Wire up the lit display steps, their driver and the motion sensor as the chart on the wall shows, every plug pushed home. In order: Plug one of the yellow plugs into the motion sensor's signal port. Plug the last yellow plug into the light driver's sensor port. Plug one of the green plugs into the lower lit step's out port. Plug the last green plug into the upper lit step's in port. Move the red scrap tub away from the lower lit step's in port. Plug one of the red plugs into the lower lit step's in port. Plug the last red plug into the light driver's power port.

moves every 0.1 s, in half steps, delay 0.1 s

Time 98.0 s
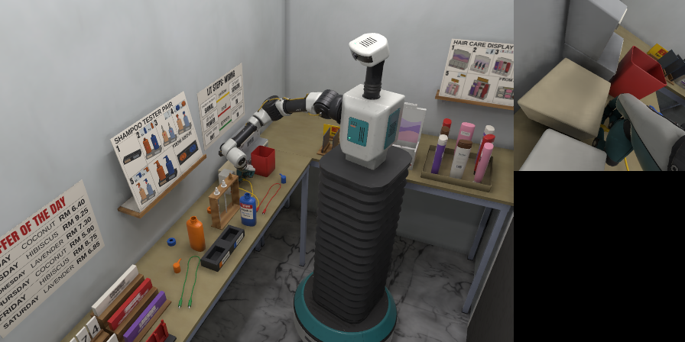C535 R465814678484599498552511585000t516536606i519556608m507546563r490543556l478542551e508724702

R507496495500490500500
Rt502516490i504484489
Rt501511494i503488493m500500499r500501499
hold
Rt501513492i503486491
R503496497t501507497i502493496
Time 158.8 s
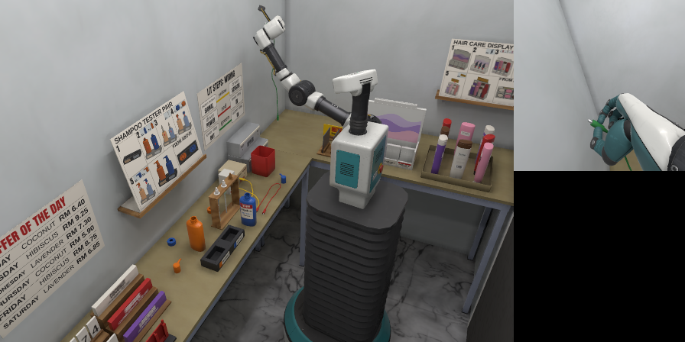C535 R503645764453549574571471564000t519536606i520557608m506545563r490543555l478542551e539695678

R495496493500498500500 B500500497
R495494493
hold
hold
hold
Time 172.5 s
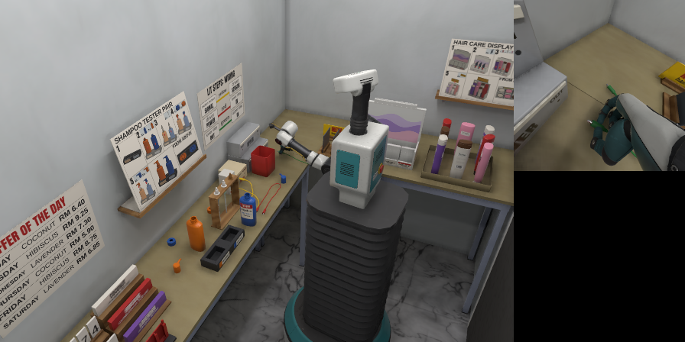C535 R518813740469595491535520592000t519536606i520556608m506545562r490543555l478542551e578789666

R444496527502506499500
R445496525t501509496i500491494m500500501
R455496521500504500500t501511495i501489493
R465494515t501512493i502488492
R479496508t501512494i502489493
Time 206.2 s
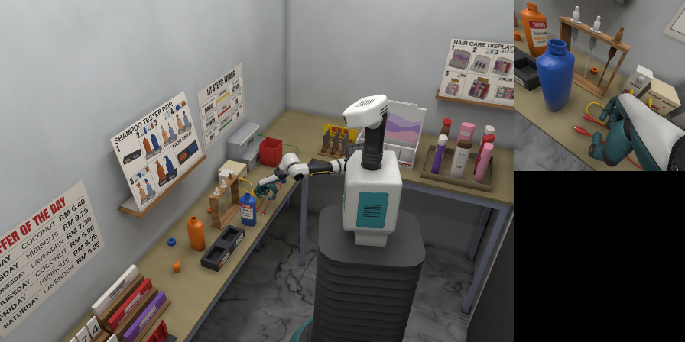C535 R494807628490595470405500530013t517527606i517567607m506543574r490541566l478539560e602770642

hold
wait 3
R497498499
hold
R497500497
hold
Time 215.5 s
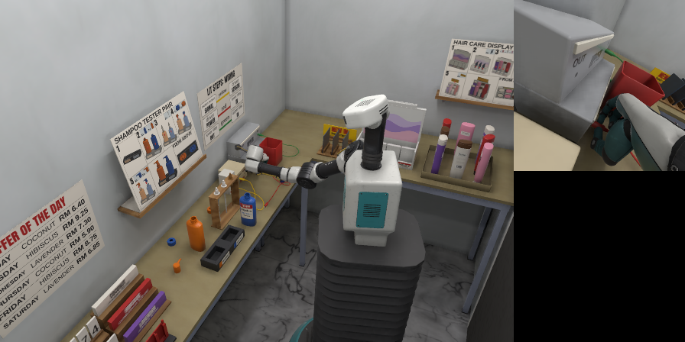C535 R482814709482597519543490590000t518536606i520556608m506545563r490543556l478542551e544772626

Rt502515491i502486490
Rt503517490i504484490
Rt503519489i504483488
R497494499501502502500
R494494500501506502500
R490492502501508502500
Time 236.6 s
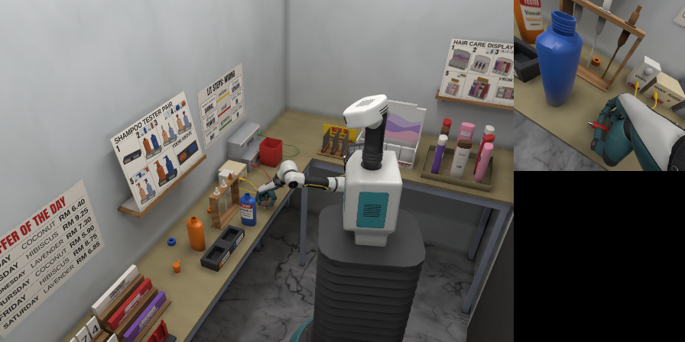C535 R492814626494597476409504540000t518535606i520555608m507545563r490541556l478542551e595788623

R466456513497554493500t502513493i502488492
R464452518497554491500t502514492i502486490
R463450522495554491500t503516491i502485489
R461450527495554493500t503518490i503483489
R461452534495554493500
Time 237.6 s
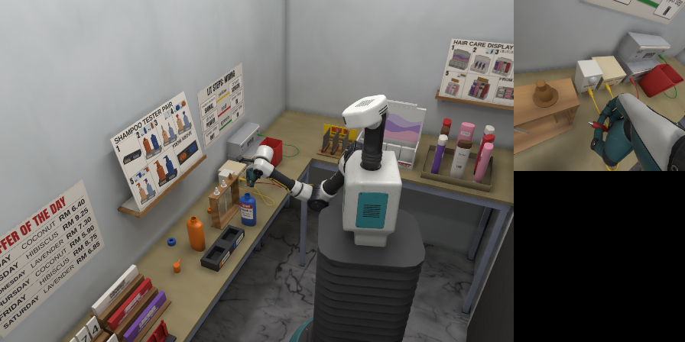C535 R475794642483596477479519596000t518535606i519555608m507545563r490543556l478542551e552788608

R504512573493554498500t501507497i501493496
R509520569494554500500
R514526565494554500500t501508496i502492495
R519530561494552500500t501509496i502491495
R519530557494542502500t501508496i502492495
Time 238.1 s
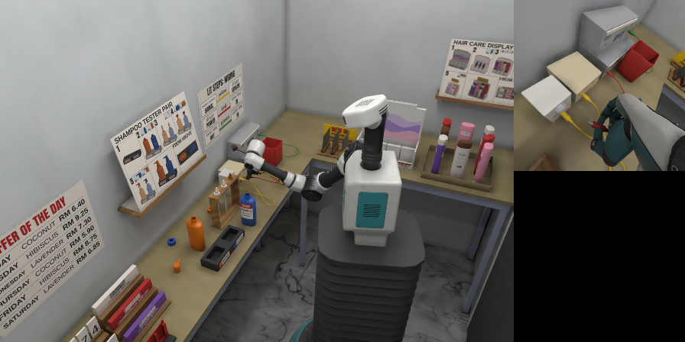C535 R475798661474595481524526593001t518534606i519555608m507546562r490543556l478542551e548782617

R521532556493528503500
R521534552493514503500
R521532550493504503500i500491495m500499501
R519530544493500503500t502509496
R517526541493498503500t502510495i502490494
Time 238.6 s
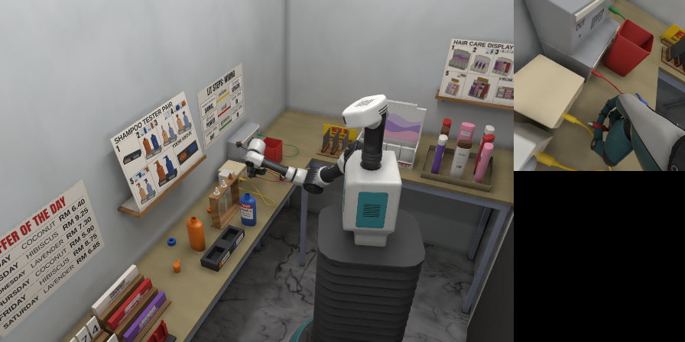C535 R479807675468593480544533584001t518535606i519555608m507545562r490543556l478542551e552778625

R518524536493500503500t501509496i502491495
R516520530495500504500
R511514519497500503500t501508496
Rt502508496i500492495
R502496499500500500500
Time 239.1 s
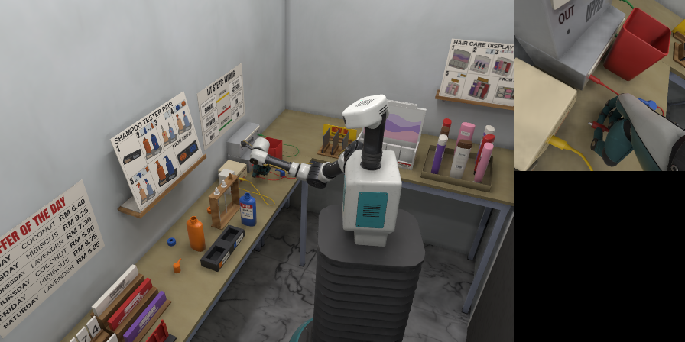C535 R482814684466591475542538582000t518535606i519555608m507545563r490543556l478542551e556776631

hold
hold
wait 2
R504496499
hold
R503494497
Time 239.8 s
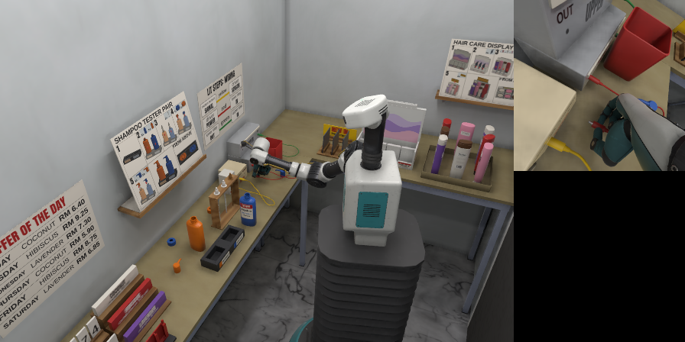C535 R482814684466591475542539582001t519534606i519555608m507545563r490543556l478542551e556776631

R503494497
hold
hold
R498496501
R480496510
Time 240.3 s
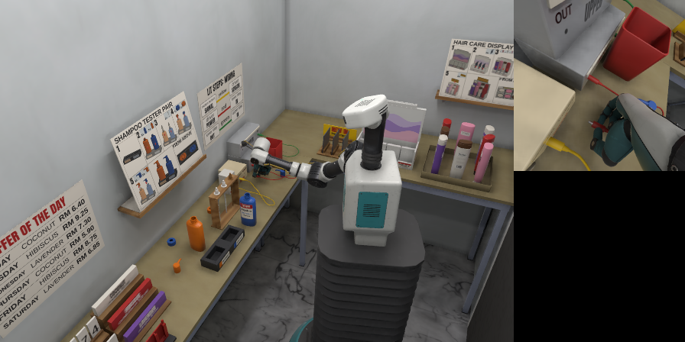C535 R483814684466591475542538582001t519534606i519555608m507545563r490543556l478542551e556776632

R460496519500502500500
R456496521
R466494517t501510495i502490494
R480494510t501512494i502489493
R489494504t501511494
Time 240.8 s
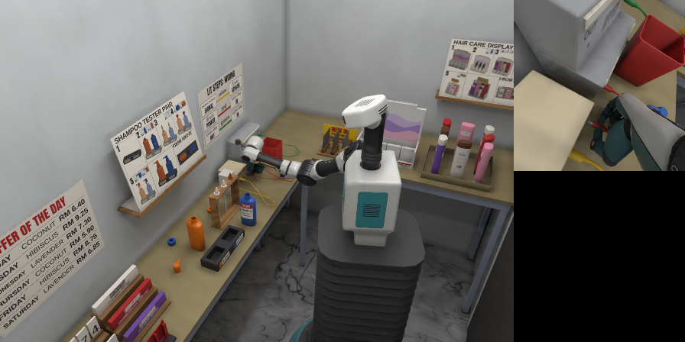C535 R474814688466591475543539581000t519535606i519555608m507545563r490543556l478542551e545770629

R494496502t501508496i501492495m500500499
R494496500
R494496502
R492496501
R496496500t502509496i501491495m500500501
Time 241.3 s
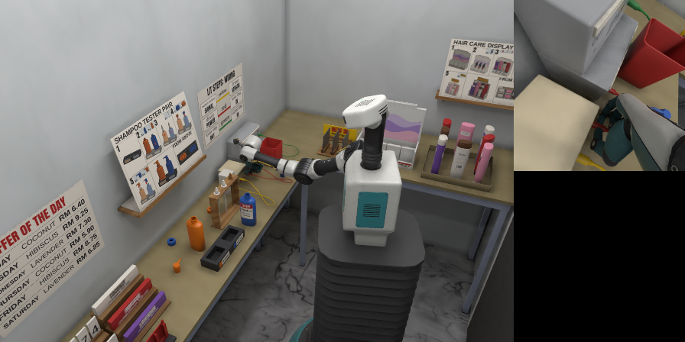C535 R472814690466591475543539581000t518535606i519555608m507545562r490543556l478542551e541768629

Rt502511495i501489494
Rt502513494i502488493
Rt503514492i501486490
Rt503516491i499484488
Rt504517489i502483487
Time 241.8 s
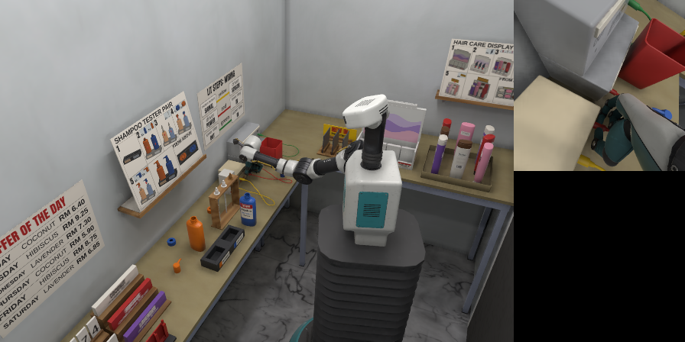C535 R472814690466591475543539581000t517535606i520555608m507545563r490543556l478542551e540767628

R497494499500504500500i504483488
R494494500499508498500t504517490
R490492502499510496500
R488490502499508496500
R487490500499506498500
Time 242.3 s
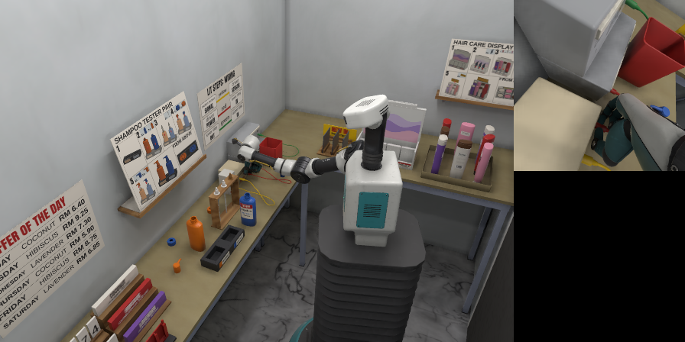C535 R471813690467591476548538579000t517535606i519555607m507545563r490543556l478542551e537765628

R487494500500504500500
R487496500
R488498502
R491498503
R493498505
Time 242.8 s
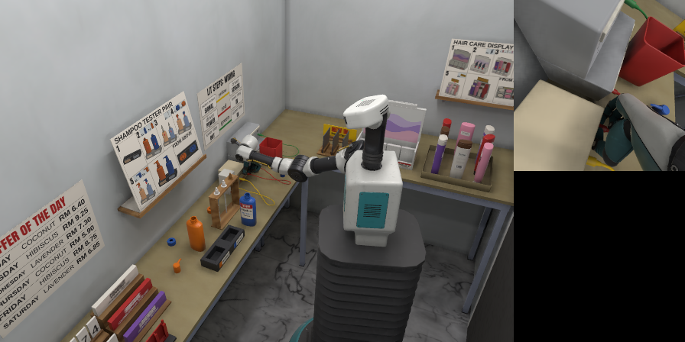C535 R470814690467591476550538578000t517535605i519555608m507545563r490543556l478542551e534763627

R496494506
R495492504
hold
R492492501
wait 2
R498494501
R502496499
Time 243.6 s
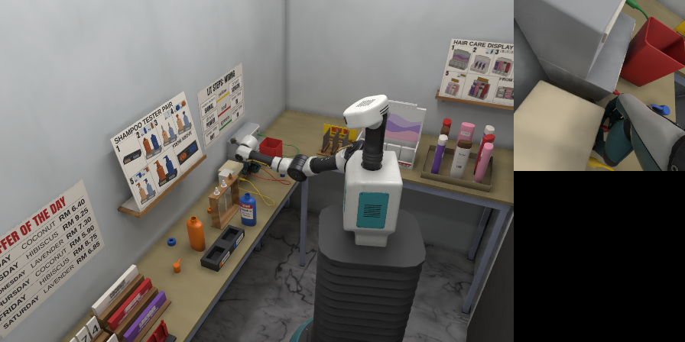C535 R470814690467591476550538578000t516535605i519555608m507545563r490543556l478542551e533762627

R506496498501496502500
R509496497501490504500
R509496497
hold
hold
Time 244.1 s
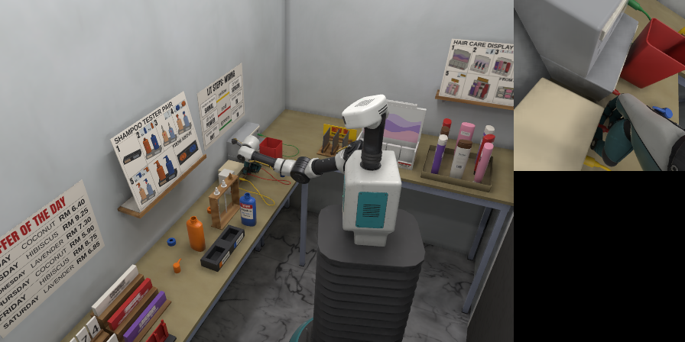C535 R470814690466591476546538580000t518535606i519555607m507545563r490543556l478542551e538766628

R501496497t503514493i503487492
R497496499t501505498i501495498
Rt500499500i500501500
R502496499t501496501i500503500
R508488499t501495501i500505499
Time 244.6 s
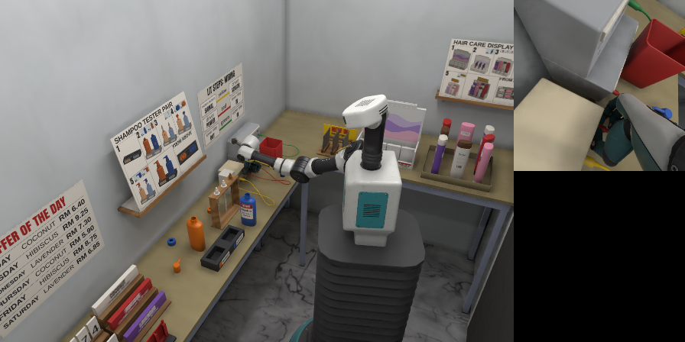C535 R470814690466591476546538580001t518534606i519556608m507545563r490543556l478542551e537765628

R517478500t499491499i498512499m500499505r500498504l500498504
R533470496t499493500i499510500m500498507r500499504l500499503
R541468491t499498500i499506501m500498507r500498507l501498506
R532476488i500501500m500500506r500499504l500500503
Rr500500503l500500503
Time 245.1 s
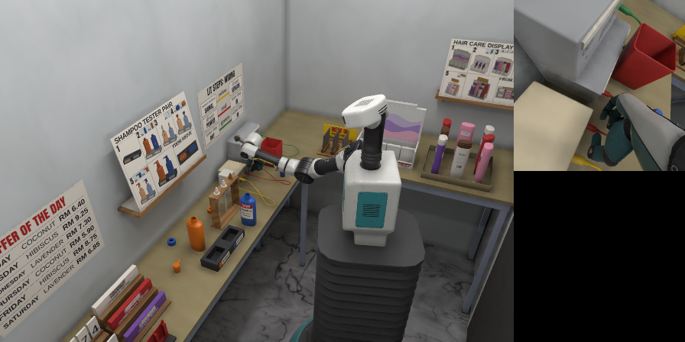C535 R475810690466591476546538580015t518525606i517568608m507543569r490541560l478540555e544768631

Rm499501503r500500502l500500502
Rr500500502
Rm500500501r500500502
R523484498503498497500r500500502l501500501
R556464496508496493500
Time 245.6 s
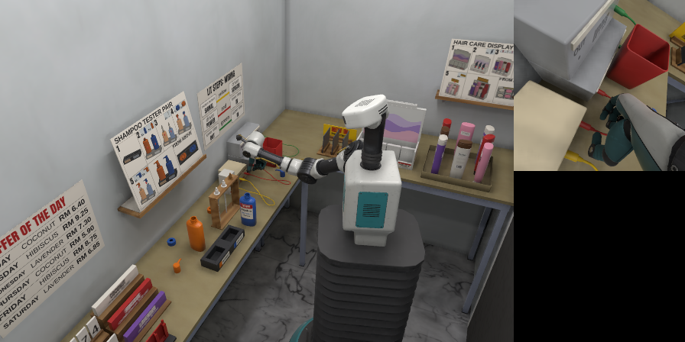C535 R477808689466591475546539580013t518527607i517567607m506543574r490541565l478540558e545769631

R587454498515496488500r500499501
R601458501519494487500l500499501
R603468507520494484500
R602474509519494482500
R593480510519494482500
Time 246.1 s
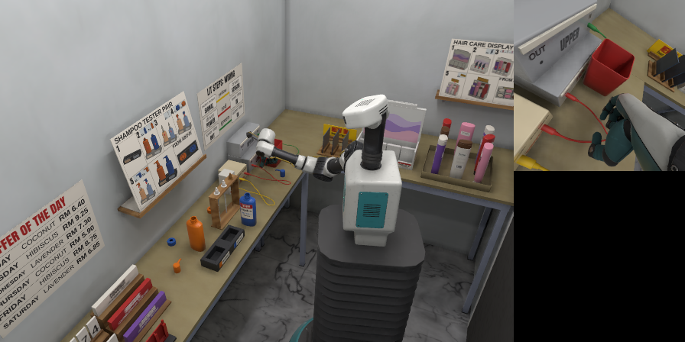C535 R496801691476596486546524586013t518527607i517567607m506543574r490540566l479539560e566772639

R581484512520494484500
R566490512518496485500
R548494510516496486500
R530498506511496489500
R514498503507498495500
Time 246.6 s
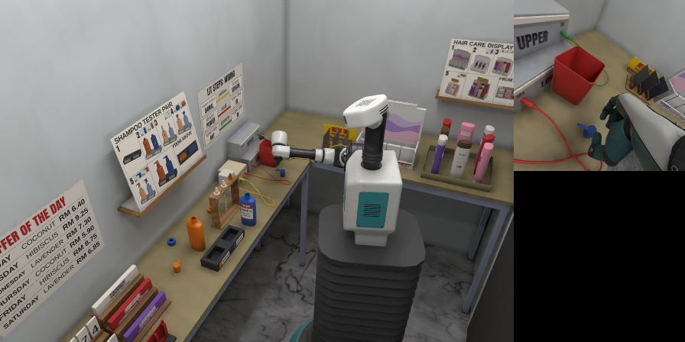C535 R516798695489599502544503590013t518527607i517567607m506543574r490540566l479539560e587764649

hold
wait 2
Rt500499501i500501503m500500501
Rt500494508i499509511m499501511
Rt500480517i501523517m498515535
Rt499470516i503532513m499537547
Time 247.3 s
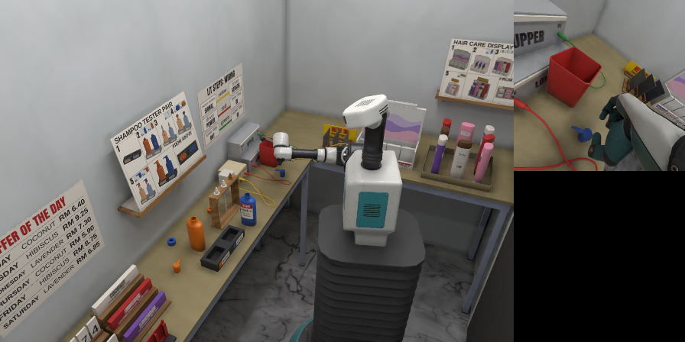C535 R518798696491599505543500590016t518525609i517570612m506543577r490540566l479539560e589763650

Rt501469508i506526505m501557537
Rt498481500i506513500m502542517
Rt498491498i504505499m501528502
Rm500512499
hold
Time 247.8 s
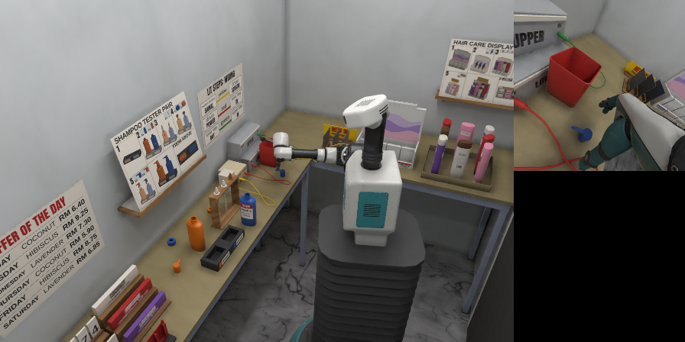C535 R518798696491600504543500590096t516489624i523605625m506599627r490540566l479539560e589763649

hold
R497498497
R492498495500498500500 B500500498
R488496492 B500500495
R484496491500496500500 B500500492
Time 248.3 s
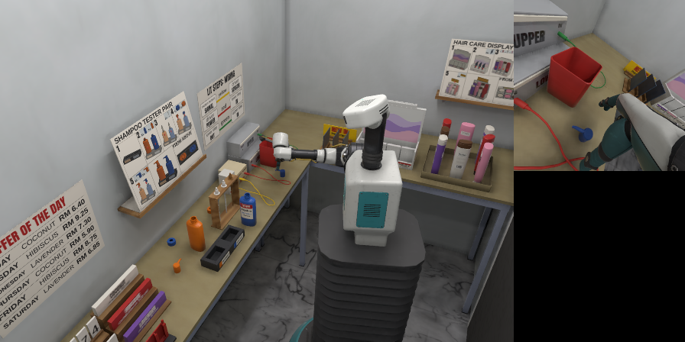C535 R517798695491599504543500590096t515488623i524606624m506606626r490540566l479539560e588764649

R479496489500496500500 B500500491
R474498488500496500500 B500500489
R469498486500496500500 B500500487
R464498484502494499500 B500500485
R461496480502492499500 B500500483
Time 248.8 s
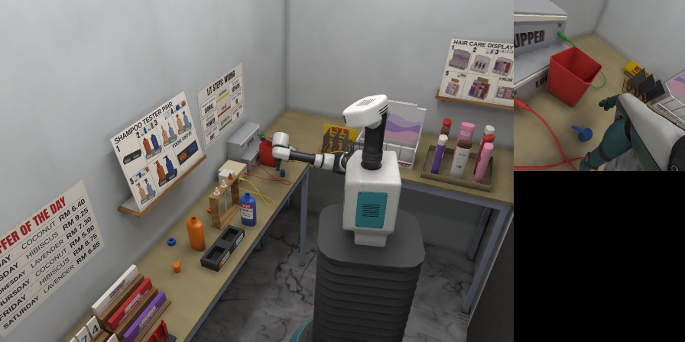C535 R517798696491600504543500590096t515488623i524606624m506606626r490540566l479539560e585771643

R456496480500492500500 B500500481
R454496479500492500500 B500500480
R451498478500492500500 B500500479
R449498476500490500500 B500500478
R446496475501490502500 B500500477
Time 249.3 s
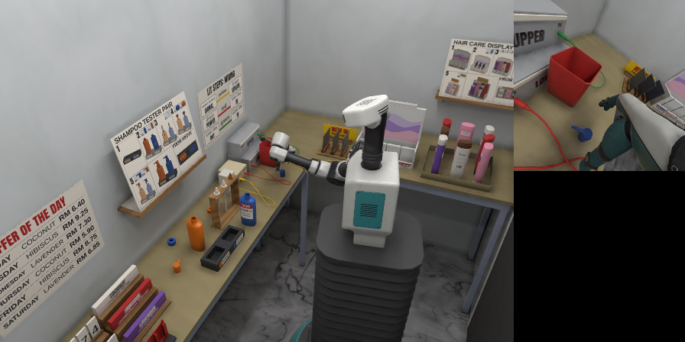C535 R517798696492600504543500590096t515488623i524606624m506606626r490540566l479539560e578778635

R445496473503490501500 B500500476
R445496473502490499500 B500500475
R443498474500490500500 B500500475
R443496474500490500500 B500500475
R443496474500490500500 B500500475
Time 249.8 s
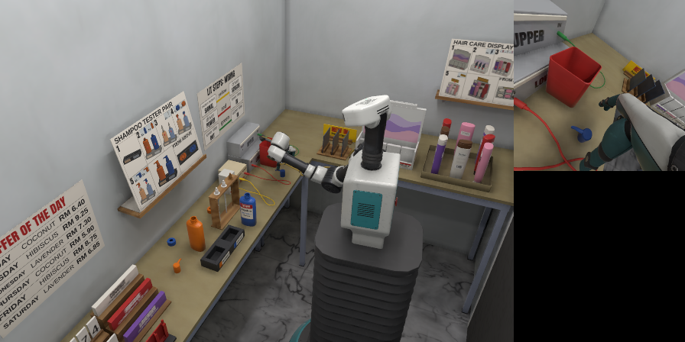C535 R518798696492600504543500590096t515488623i524606624m506606626r490540566l479539560e572781628

R445496473500490500500 B500500476
R446496475501490502500 B500500476
R449496476501490502500 B500500477
R450496476501490502500 B500500478
R453496477500492500500 B500500480
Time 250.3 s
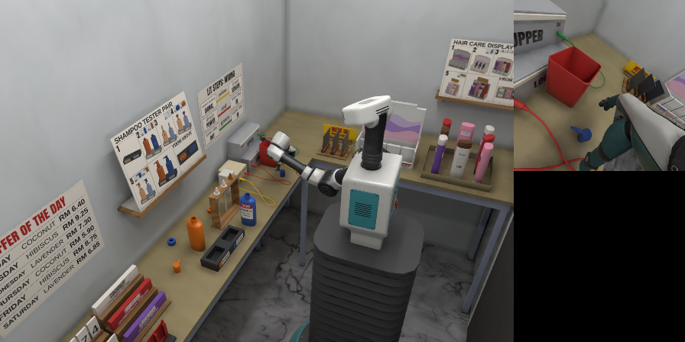C535 R518798696491600504543500590096t515488623i524606624m506606626r490540566l479539560e568781622

R456498478500492500500 B500500480
R457496482500492500500 B500500482
R463496482502494499500 B500500484
R467494485503494501500 B500500485
R471498485500494500500 B500500487
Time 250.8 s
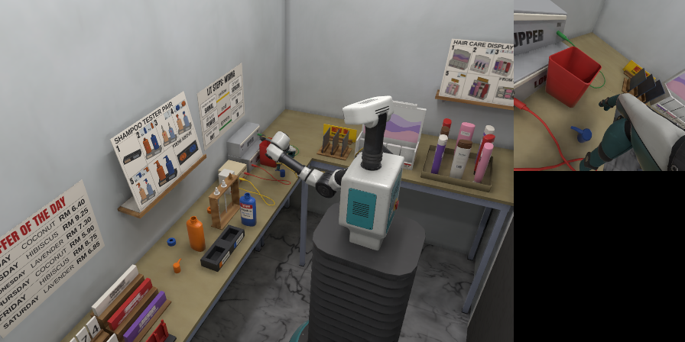C535 R518798696492600504544500590096t515488623i524606624m506606626r490540566l479539560e565779619

R476496488 B500500489
R481496488500496500500 B500500492
R486496492 B500500494
R492496495 B500500496
R496496495
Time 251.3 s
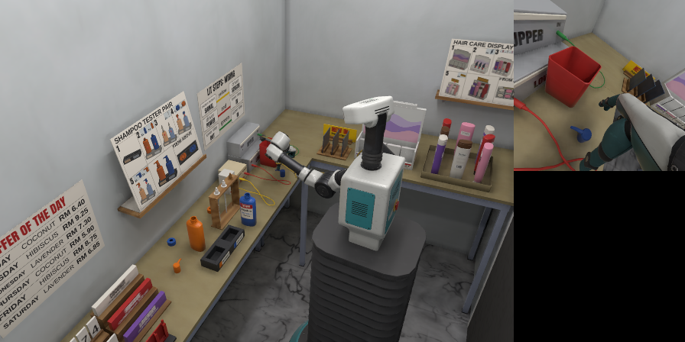C535 R518798696492600504543500590096t515488623i524606624m506606626r490540566l479539560e564779617

hold
hold
hold
R500516496503488507500t500514501i500491501m500490499
R499536496505474513500t500516501i500488501m500488499
R500552496506472515500t500514501i500487501m500488500
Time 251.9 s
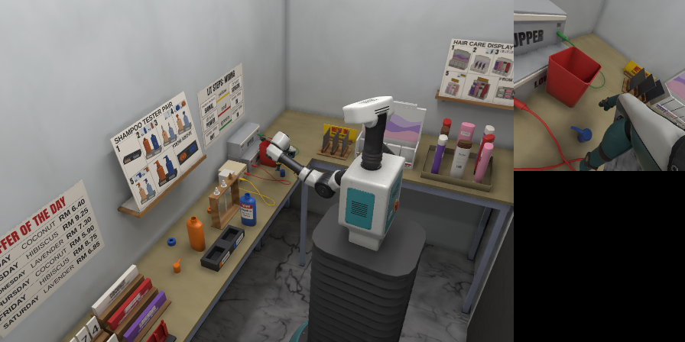C535 R518799696490599505541500591096t515491624i524603625m506604625r490540566l479539560e565779616

R501550497505480513500t500512500i500489500m500487501
R500546496503488507500t500506500i500488500m500487500
R499534496t500506500i500490500m500489500
R499518496t500504500i500496500m500495500
Rt500502500m500499500
